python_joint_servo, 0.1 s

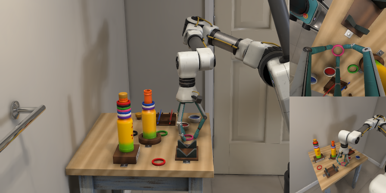R joints 128 34 -100 141 102 -78 99, 444 -32 12, 0 0 -100, 100 9 0, 43, tips 0 -26 200, 24 14 199, -26 16 200. Torso joints 137. Camera 337 1419 636, 17 -94 -30, -98 -17 -5
arm.servo_j([2.231, 0.593, -1.748, 2.453, 1.773, -1.370, 1.724])
arm.gripper.move(0.043)
arm.move_thumb(0.000, -0.026, 0.200)
arm.move_index(0.024, 0.014, 0.199)
arm.move_middle(-0.026, 0.016, 0.200)
torso.move(0.137)

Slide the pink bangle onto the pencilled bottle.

arm.servo_j([2.230, 0.594, -1.749, 2.454, 1.770, -1.368, 1.724])
arm.gripper.move(0.027)
arm.move_thumb(0.000, -0.018, 0.197)
arm.move_index(0.014, 0.008, 0.196)
arm.move_middle(-0.016, 0.010, 0.197)
